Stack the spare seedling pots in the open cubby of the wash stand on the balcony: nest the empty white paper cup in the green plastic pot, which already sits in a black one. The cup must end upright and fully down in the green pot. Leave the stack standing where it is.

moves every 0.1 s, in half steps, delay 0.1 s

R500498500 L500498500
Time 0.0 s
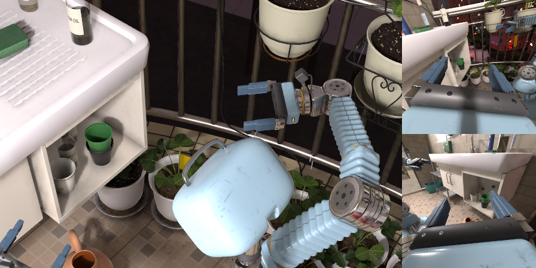C548 R534774524401507490488482598094e593769450 L431770429532507594589533467094e485763341

R492500500498504498500
R478504499496508494500
R462508496495514488500
R446514496493520484500
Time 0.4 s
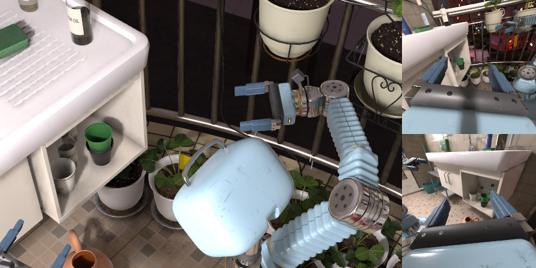C548 R531774524401510493491484598094e592768449 L431770429532507594589533467094e485763341

R434520497491524482500
R426524497489526480500
R420528495487528479500
R414530492487530479500
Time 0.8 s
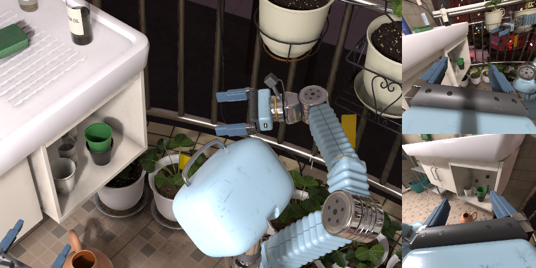C548 R517779523403523508506491599094e587767441 L431770429532507594589533467094e485763341

R410536490489530480500
R406540488489530480500
R405546486491530484500
R403548484491528486500
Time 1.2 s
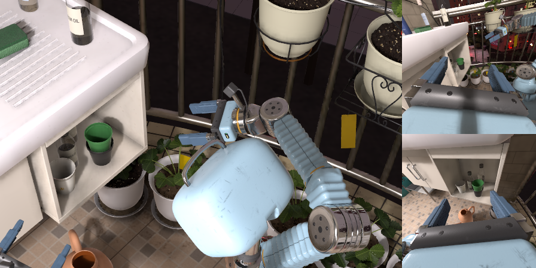C548 R499787521411538525526497597094e579765432 L431770429532507594589533467094e485763341

R405552482493526488500
R405554482494524492500
R409558480496522496500
R409560478498520498500
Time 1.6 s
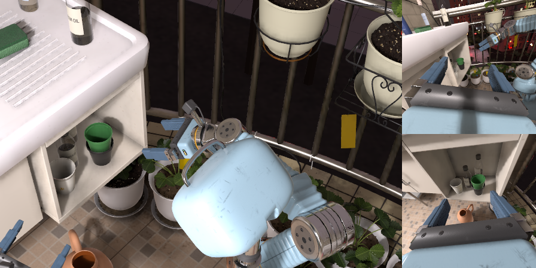C548 R479798518420546539543499590094e570763428 L431770429532507594589533467094e485763341

R411562478500516500500
R413564478500514502500
R415566476500514502500
R413566474500514502500
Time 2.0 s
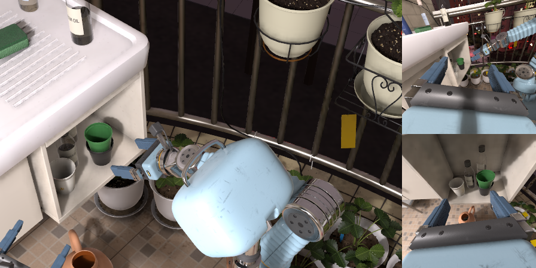C548 R461812514425546548553499585094e566758438 L431770429532507594589533467094e485763341

R415560474500514502500
R417554478500512504500
R424546489500510502500
R424538503498508500500e399552662
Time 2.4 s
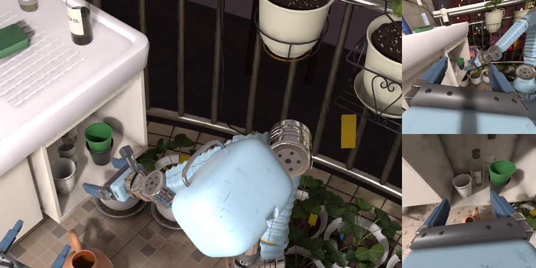C548 R444824510429545554561500579094e557756477 L431770429532507594589533468094e485763341

R429530515496506496500
R445518520496504494500
R467506521496502494500
R487498511
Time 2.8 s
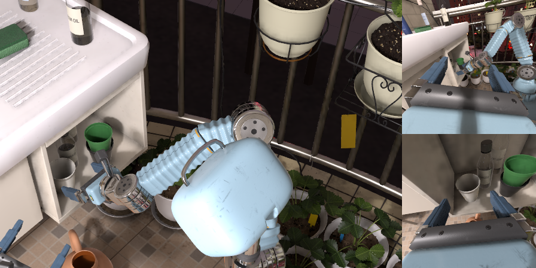C548 R431830512433549556564500577094e539766502 L431770429532507594589532467094e485763341

hold
R502496500
hold
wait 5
R504494500
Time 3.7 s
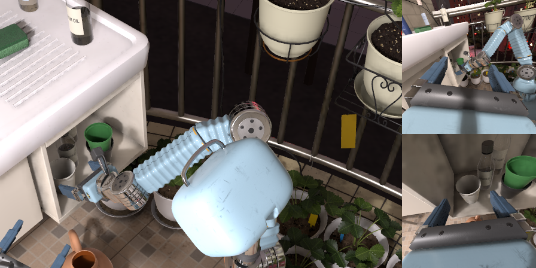C548 R430830513434550556564500577094e538767503 L431770429532507594589533467094e485763341

hold
hold
hold
R492502508504500506492
